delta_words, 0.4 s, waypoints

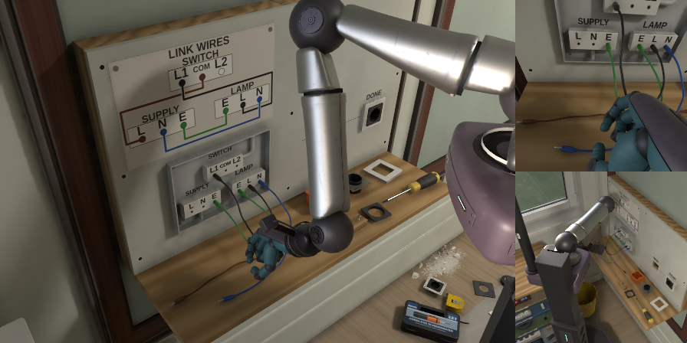R -14 730 687, -48 86 -16, -26 3 96, 8, tips 18 31 106, 18 63 108, 6 44 74, -10 40 66, -22 39 60. Base. Camera 802, 0 57 82, 100 0 0

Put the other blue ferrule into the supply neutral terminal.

R left 15 down 8 near 8 tipaway 2 ccw 7 open 1t500500500i500500500m500500500r500500500l500500500 B500500500
